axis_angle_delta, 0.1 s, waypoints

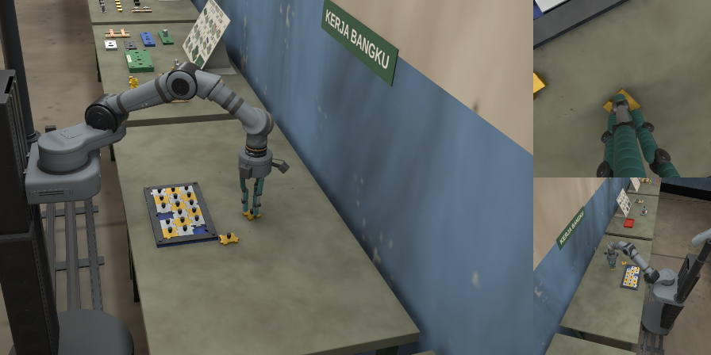R 607 -118 27, -1 1 -100, -36 93 1, 26. Base. Camera 218 -1612 1074, 24 82 -52, 97 -24 6

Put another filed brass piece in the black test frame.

position: 0.0 0.0 -0.6; rotation: -0.24 0.32 0.92 0.4; gripper: 0.0
base: 0.0 0.0 0.1
